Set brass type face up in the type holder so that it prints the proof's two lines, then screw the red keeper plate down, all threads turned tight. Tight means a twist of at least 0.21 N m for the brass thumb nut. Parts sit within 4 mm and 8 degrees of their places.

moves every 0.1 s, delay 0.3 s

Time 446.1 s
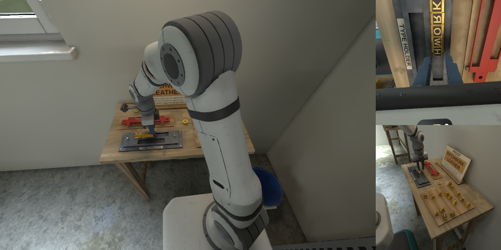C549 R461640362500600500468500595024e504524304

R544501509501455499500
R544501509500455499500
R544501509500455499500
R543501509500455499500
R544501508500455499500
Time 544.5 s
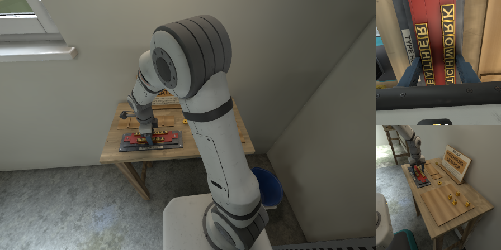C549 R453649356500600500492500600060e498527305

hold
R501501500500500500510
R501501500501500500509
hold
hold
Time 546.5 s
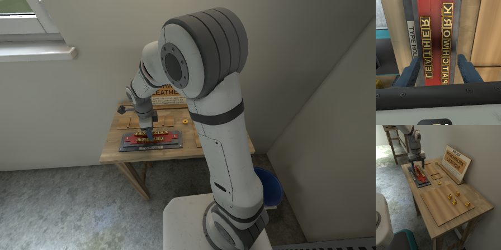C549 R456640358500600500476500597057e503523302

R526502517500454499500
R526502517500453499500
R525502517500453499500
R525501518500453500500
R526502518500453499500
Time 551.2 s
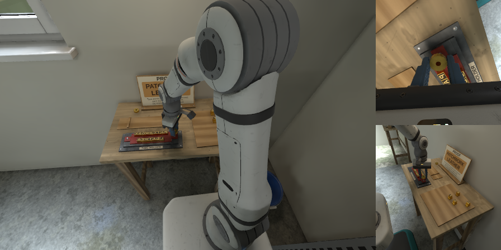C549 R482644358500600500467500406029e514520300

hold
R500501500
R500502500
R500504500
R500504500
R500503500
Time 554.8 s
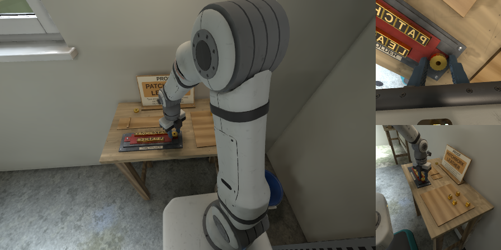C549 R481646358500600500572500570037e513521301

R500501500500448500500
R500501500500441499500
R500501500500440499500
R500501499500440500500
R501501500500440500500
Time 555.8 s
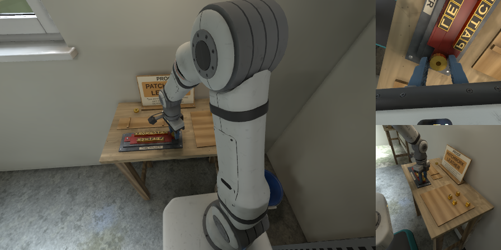C549 R481647358500600500426500567035e513521302

R500500500500440499500
R500500500500440499500
R500500500500440500500
R500500500500440500500
R500499500500440500500
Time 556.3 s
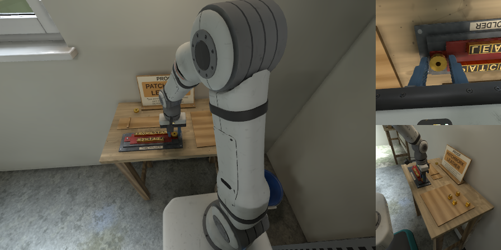C549 R481647358500600500408500461035e513521302

R500499500501440499500
R500500500501440500500
R500500499500440500500
R500500500500440499500
R500500500500440499500
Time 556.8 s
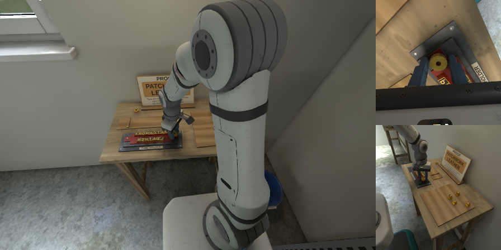C549 R481647358500600500476500403035e513521302

R500500500500439500500
R501500500500440500500
R500499500501440500500
R500500500501440500500
R500500500500440499500
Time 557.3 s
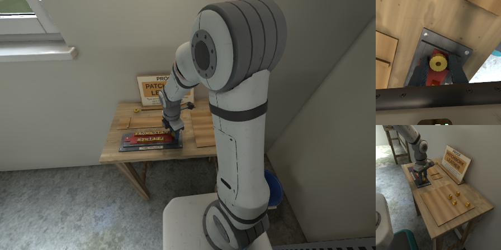C549 R481647358500600500571500430035e513521302

R500500500500440499500
R500499500500452500500
R500499500500474500500
R500500500
hold
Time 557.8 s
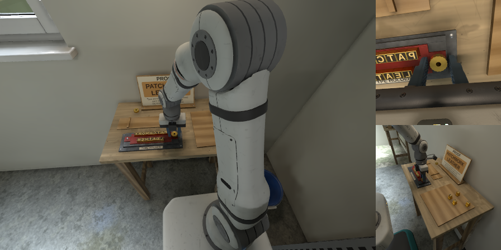C549 R481647358500600500597500525035e513521302

hold
R501500500500500500465
hold
hold
hold
hold
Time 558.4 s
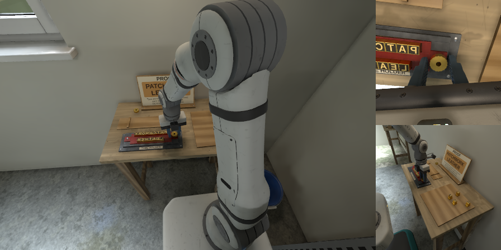C549 R482647358500600500596500528032e513521302

hold
R500499500500504500500
R500499500500523500500
R500499500500545501500
R500499500500558501500
R500499500500560501500
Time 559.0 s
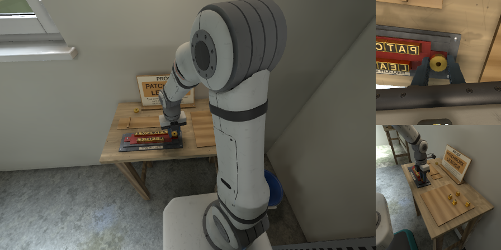C549 R481647358500600500599500517029e513521302

R500499500500560500500
R500499500500560500500
R500499500500561501500
R500499500500561501500
R500499500500561501500
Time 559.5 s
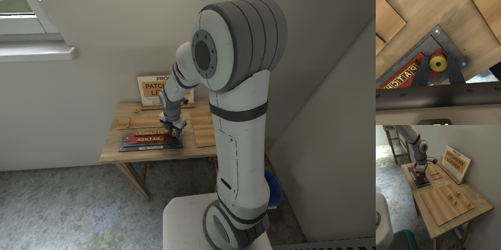C549 R481647358500600500574500433029e513521302

R500499500500560500500
R500499500500560500500
R500499500500561500500
R500499500500561501500
R500499500500561501500
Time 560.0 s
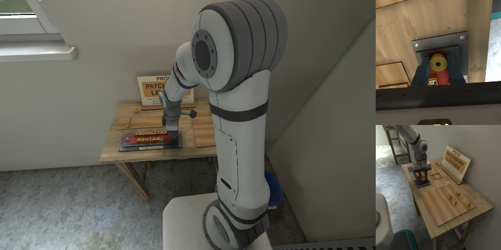C549 R482647358500600500469500405029e513521302

R500499500500561501500
R500499500500561501500
R500499500500560501500
R500499500500560501500
R500499500500561500500
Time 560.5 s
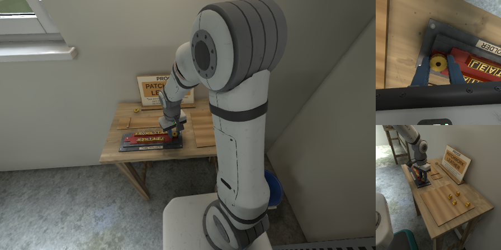C549 R482647358500600500402500479029e513521302

R500499500500561500500
R500499500500560501500
R500499500500560501500
R500499500500561501500
R500499500500561501500
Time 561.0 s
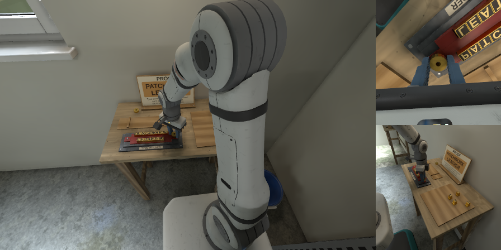C549 R481647358501600500425500566029e513521302

R500499500500561501500
R500499500500561500500
R500499500500561500500
R500499500500556500500
R500499500500537501500
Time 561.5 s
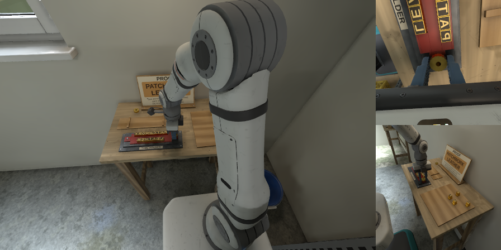C549 R481647358500600500519500598029e513521302

R500499500500516500500
hold
hold
hold
hold
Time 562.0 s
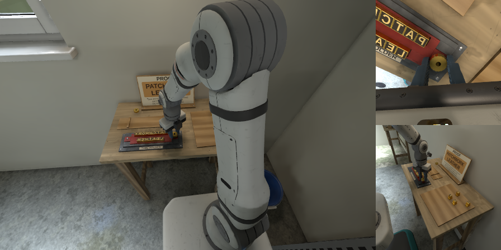C549 R481647358500600500575500567029e513521302

hold
R500498500
hold
hold
R500498500500500500510
R500498500500500500506
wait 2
R500500499500487500500
R500500499500465500500
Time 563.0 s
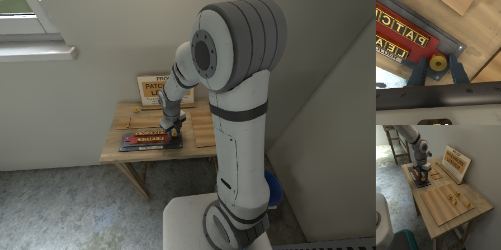C549 R481647358500600500575500567035e513521302

R500500500500448500500
R500500500500441500500
R500500500500440500500
R500500500500439500500
R500500500500439500500
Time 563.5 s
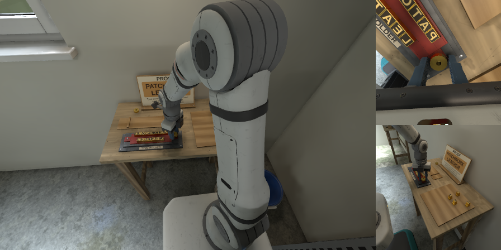C549 R481647358500600500513500599035e513521301

R501501500500439500500
R501500500501440499500
R500500500501440499500
R499500500500440500500
R500500500499439500500
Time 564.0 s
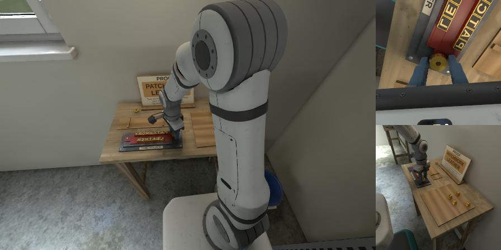C549 R482647358500600500421500562035e513521302

R501500500500439499500
R500499499501439499500
R500500499500440500500
R500500500500440500500
R500500501500440499500
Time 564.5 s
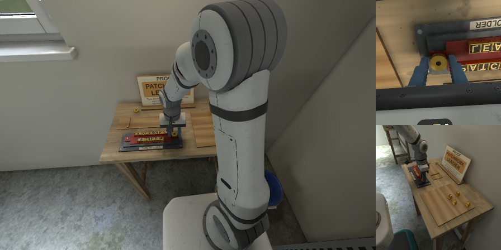C549 R481647358500600500404500473035e513521301

R500499500500439499500
R500499500500439499500
R500500500500439500500
R500500500500440500500
R500500500500440500500
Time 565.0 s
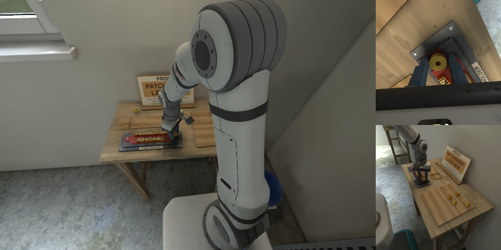C549 R481647358500600500485500401035e513521302

R500500500500440500500
R500500500500439500500
R500500500501439500500
R500500500501439500500
R500500499500440499500
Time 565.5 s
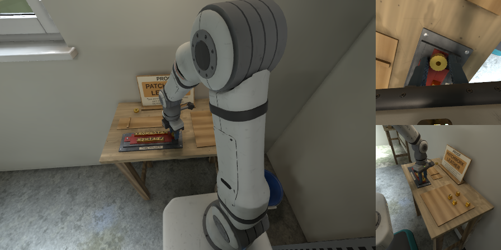C549 R481647358500600500571500429035e513521302

R500499500500440499500
R500500500500452500500
R500500500500474500500
R500500500500492500500
hold
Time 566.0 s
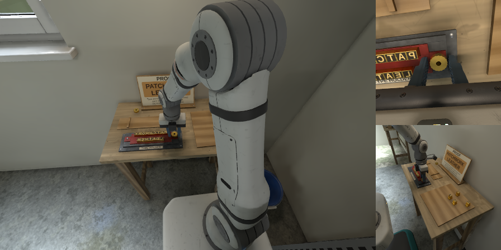C549 R481647358500600500598500521035e513521302

hold
R501500500500500500465
hold
hold
hold
R500500499500504500500
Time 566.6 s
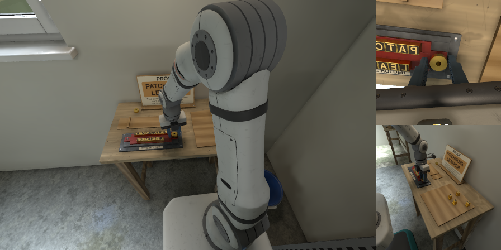C549 R482647358500600500596500528031e513521302

R500500499500523500500
R500500499500545500500
R500500499500558500500
R500499499500561501500
R500499500500561501500
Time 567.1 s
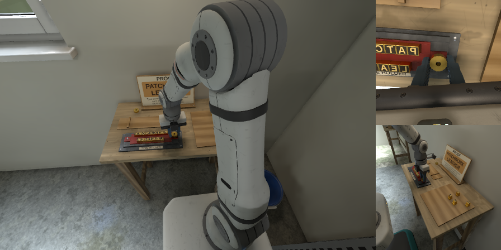C549 R481647358500600500600500509029e513521302

R500499500500561501500
R500499500500561500500
R500499500500561500500
R500499500500560501500
R500499500500560501500
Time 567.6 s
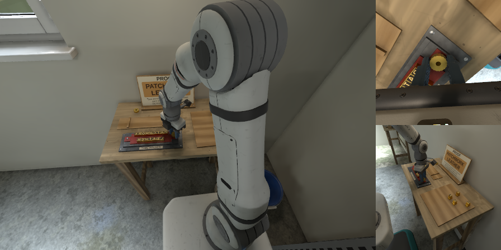C549 R481647358500600500549500413029e513521302

R500499500500561501500
R500499500500561500500
R500499500500561501500
R500499500499560501500
R500499500500560501500
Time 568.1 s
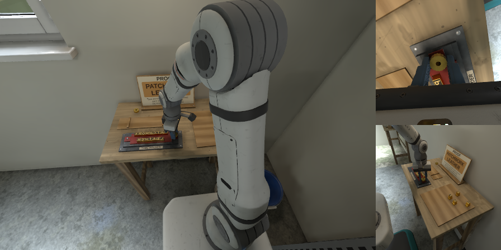C549 R482647358500600500459500409029e513521301

R500499500500561500500
R500499500500561500500
R500499500500561501500
R500499500500560501500
R500499500500561501500
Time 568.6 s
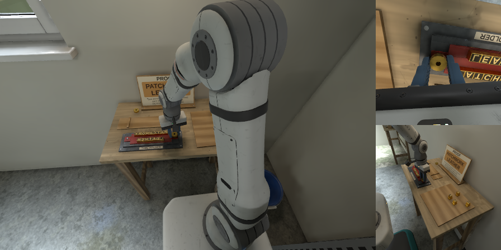C549 R481647358500600500401500489028e513521302

R500499500500561501500
R500499500500561500500
R500499500500560500500
R500499500500560500500
R500499500500561501500
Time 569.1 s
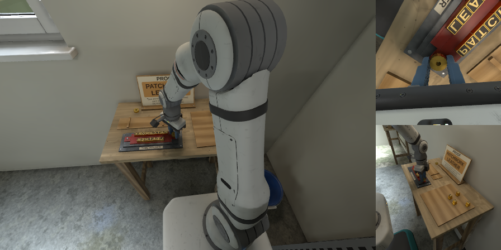C549 R481647358500600500441500580028e513521302

R500499500500561501500
R500499500500561501500
R500499500500557500500
R500499500500537500500
R500499500500516500500
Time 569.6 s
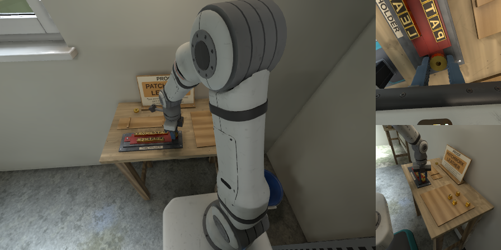C549 R481647358500600500539500592028e513521302

hold
hold
R500499499500499500510
R500499499500499500508
hold
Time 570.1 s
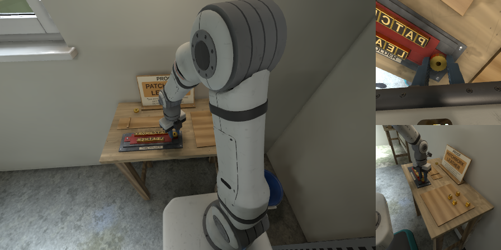C549 R481647358500600500575500566027e513521302

hold
R500500500500497500500
R500500500500477500500
R500500500500456500500
R500500500500443499500
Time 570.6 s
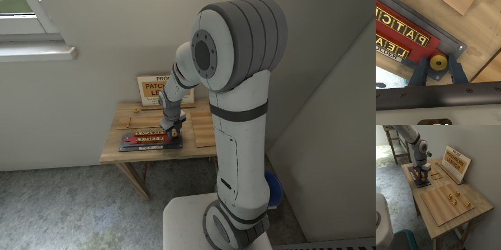C549 R481647358500600500574500567035e513521301

R501500500500440499500
R500500500500439500500
R500500500500439500500
R500500500500439500500
R500500500500439500500
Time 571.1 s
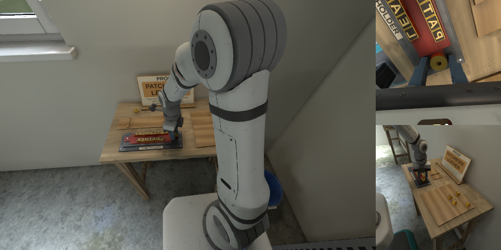C549 R481647358500600500493500600035e513521302

R500500500500440500500
R500500500500440500500
R500500500500440499500
R500500500500439499500
R500500500500439500500
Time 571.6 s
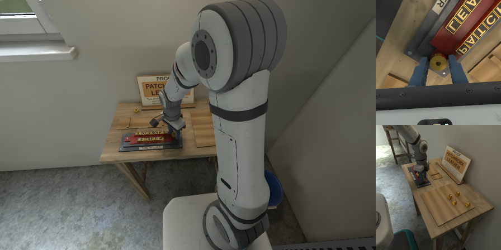C549 R481647358500600500415500553035e513521302

R500500500500439500500
R501500500500440500500
R500500500501440500500
R500500500500440500500
R500500500500439499500
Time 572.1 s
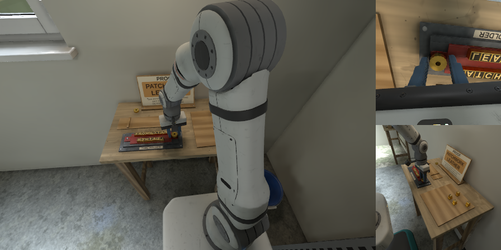C549 R481647358500600500417500445035e513521302

R500500500500439499500
R500500500501439500500
R500499499500440500500
R500499500500440500500
R500500500500439499500
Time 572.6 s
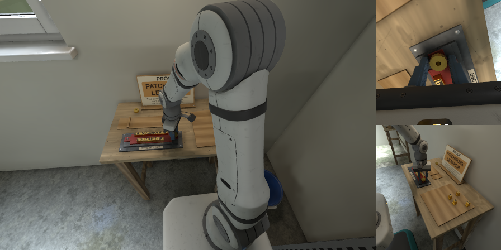C549 R481647358500600500506500400035e513521302

R500500500501439500500
R500500500500440500500
R500499500500440500500
R500500500500440499500
R500500500501443500500
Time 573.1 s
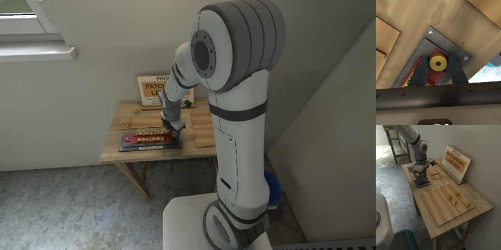C549 R481647358500600500584500446035e513521302

R500500500500462500500
R501500500500484500500
hold
hold
hold
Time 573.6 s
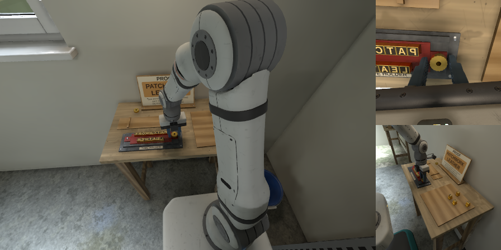C549 R481647358500600500596500528035e513521302

R500500500500500500465
hold
hold
hold
hold
hold
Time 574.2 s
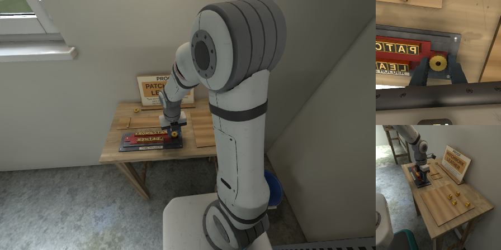C549 R482647358500600500596500528030e513521302

R500499500500513500500
R500499500500535500500
R500499500500552500500
R500499500500559501500
R500499500500560501500
R500499500500561501500
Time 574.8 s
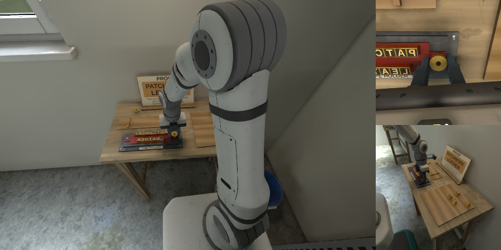C549 R481647358500600500599500488029e513521302

R500499500500561500500
R500499500500561500500
R500499500500560501500
R500499500500560501500
R500499500500561501500
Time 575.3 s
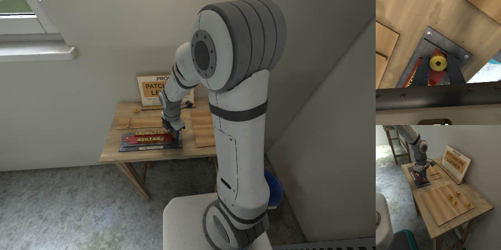C549 R481647358500600500549500413029e513521302

R500499500500561500500
R500499500500561500500
R500499500500560501500
R500499500500560501500
R500499499500561501500
